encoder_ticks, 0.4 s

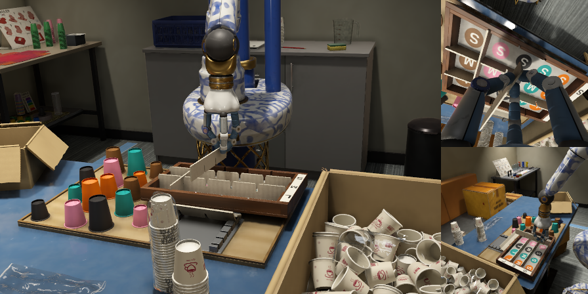R joints -34 18 -28 133 16 27 -80, 403 45 113, 8 -1 -100, 28 96 1, 7, tips 0 -8 146, 12 7 146, -12 7 146. Torso joints 501. Base. Camera 1575 227 546, -93 -15 -34, -14 99 -4
1660,2258,1728,3560,2228,2357,1135,7,0,-8,146,12,7,146,-12,7,146,501,0,0,2048

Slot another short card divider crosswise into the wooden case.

1691,2256,1758,3606,2245,2305,1080,0,0,1,142,11,1,145,-11,1,144,501,0,0,2048
